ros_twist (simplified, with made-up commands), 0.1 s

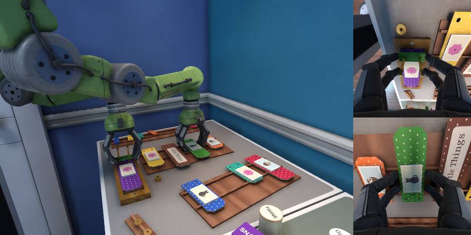R 543 0 22, 0 0 -100, -99 14 0, 53, tips 18 -35 147, 18 34 147, -18 34 147, -18 -35 146. L 279 6 50, -4 -21 -98, 99 -16 -1, 53, tips 18 34 147, 18 -35 147, -18 -33 146, -18 32 146. Base. Camera 127 -638 386, 46 83 -31, 87 -50 -5

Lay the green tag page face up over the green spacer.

right_twist: {linear: {x: 0.000, y: 0.000, z: 0.000}, angular: {x: 0.00, y: 0.00, z: 0.00}}
right_gripper: {position: 0.038}
right_thumb: {thumb_x: 0.000, thumb_y: 0.000, thumb_z: 0.000}
right_index: {index_x: 0.000, index_y: 0.000, index_z: 0.000}
right_middle: {middle_x: 0.000, middle_y: 0.000, middle_z: 0.000}
right_ring: {ring_x: 0.000, ring_y: 0.000, ring_z: 0.000}
left_twist: {linear: {x: 0.004, y: -0.005, z: -0.025}, angular: {x: 0.00, y: 0.00, z: 0.00}}
left_gripper: {position: 0.049}
left_thumb: {thumb_x: 0.000, thumb_y: 0.000, thumb_z: 0.000}
left_index: {index_x: 0.000, index_y: 0.000, index_z: 0.000}
left_middle: {middle_x: 0.000, middle_y: 0.000, middle_z: 0.000}
left_ring: {ring_x: 0.000, ring_y: 0.000, ring_z: 0.000}
cmd_vel: {linear: {x: 0.000, y: 0.000}, angular: {z: 0.00}}
